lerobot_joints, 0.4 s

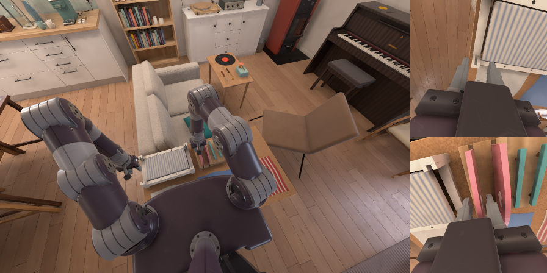R joints -14 55 20 97 2 8 11, 411 -103 119, -1 0 -100, 0 -100 0, 30. L joints 16 58 -9 130 7 2 -23, 365 276 177, -1 -1 -100, 0 -100 1, 37. Torso joints 846. Base. Camera 9 -20 947, 50 -16 -85, -30 -95 0
{"right_j1.pos": -13.5, "right_j2.pos": 55.1, "right_j3.pos": 20.4, "right_j4.pos": 97.1, "right_j5.pos": 2.3, "right_j6.pos": 8.1, "right_j7.pos": 11.2, "right_grip.pos": 32, "left_j1.pos": 16.1, "left_j2.pos": 58.3, "left_j3.pos": -9.2, "left_j4.pos": 129.8, "left_j5.pos": 6.8, "left_j6.pos": 1.8, "left_j7.pos": -22.9, "left_grip.pos": 39, "t1.pos": 846.4, "forward.pos": 0.0, "left.pos": 0.0, "turn_left.pos": 0.0}

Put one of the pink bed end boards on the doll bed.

{"right_j1.pos": -13.5, "right_j2.pos": 56.8, "right_j3.pos": 20.9, "right_j4.pos": 95.9, "right_j5.pos": 2.9, "right_j6.pos": 6.9, "right_j7.pos": 10.5, "right_grip.pos": 32, "left_j1.pos": 16.1, "left_j2.pos": 58.3, "left_j3.pos": -9.2, "left_j4.pos": 129.8, "left_j5.pos": 6.8, "left_j6.pos": 1.8, "left_j7.pos": -22.9, "left_grip.pos": 39, "t1.pos": 846.4, "forward.pos": 0.0, "left.pos": 0.2, "turn_left.pos": 0.0}
